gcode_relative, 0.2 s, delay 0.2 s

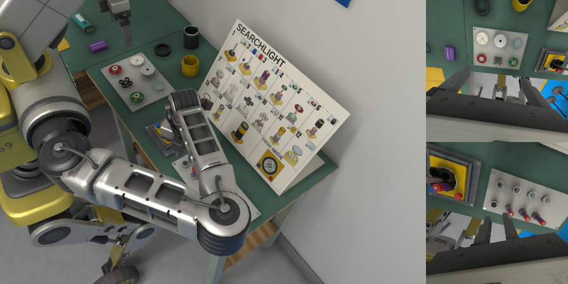R 302 -180 89, 0 1 -100, 59 -80 -1, 26. L 295 215 216, 0 0 -100, 0 -100 0, 110. Base. Camera 89 -610 860, 32 46 -83, 87 -49 6

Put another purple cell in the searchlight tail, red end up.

T1 G91 G1 X2.6 Y-4.8 Z-4.6
